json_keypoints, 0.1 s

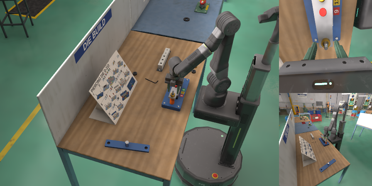R 324 125 141, 0 0 -100, -100 0 0, 48. Base. Camera 82 1444 1493, 24 -65 -72, -95 -32 -2
{"arm": {"points": [323.9, 124.8, 261.3, 358.3, 124.7, 141.3, 289.9, 124.7, 141.2]}, "base": [0.0, 0.0, 0.000]}

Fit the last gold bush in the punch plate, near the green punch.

{"arm": {"points": [326.2, 85.0, 278.1, 360.4, 84.8, 158.1, 292.0, 84.9, 158.1]}, "base": [0.1, -0.1, 0.000]}
